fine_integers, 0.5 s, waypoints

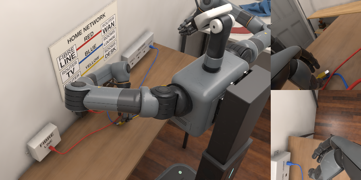R 488 -383 172, 35 82 -46, 0 -49 -87, 25, tips 17 26 123, 25 68 125, 6 67 124, -13 40 67. L 323 211 45, 5 22 -98, 97 -23 0, 25, tips 17 -26 124, 25 -68 125, 6 -67 125, -13 -40 67. Base. Camera -342 750 1077, 51 -48 -71, -68 -73 0
48834,-38325,17160,-20576,2178,-3717,2527,1693,2575,12335,2541,6786,12471,560,6719,12437,-1312,4035,6661,32315,21083,4499,-23476,-18509,-2577,2489,1665,-2610,12378,2540,-6769,12462,560,-6730,12472,-1313,-4045,6654,0,0,0

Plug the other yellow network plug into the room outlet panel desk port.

48837,-38351,17135,-20575,2181,-3718,2567,1672,2525,12322,2519,6800,12422,560,6712,12439,-1338,4002,6582,31804,21433,2023,-23399,-18850,-2321,2489,1673,-2568,12358,2574,-6771,12461,560,-6683,12455,-1315,-4045,6665,1,1,-3
